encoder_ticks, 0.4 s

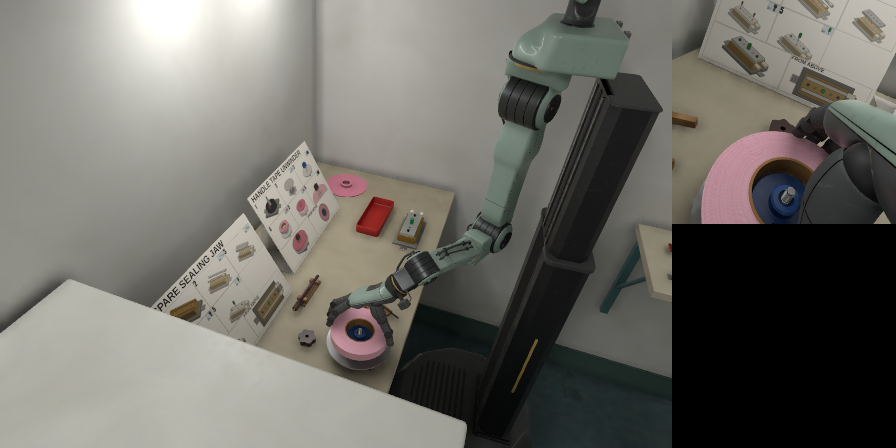R joints -60 -6 113 -28 -78 69, 375 356 76, 2 28 -96, 100 -9 0, 115, tips 20 -30 138, 27 141 139, 5 142 140, -17 136 140. Torso joints 783. Camera 220 1140 1052, 22 -76 -61, -95 -30 3
1366,1974,3338,1735,1163,2838,115,20,-30,138,27,141,139,5,142,140,-17,136,140,783

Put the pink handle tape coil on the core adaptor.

1364,1967,3302,1728,1202,2862,115,19,-5,147,26,123,145,6,129,143,-16,127,143,783
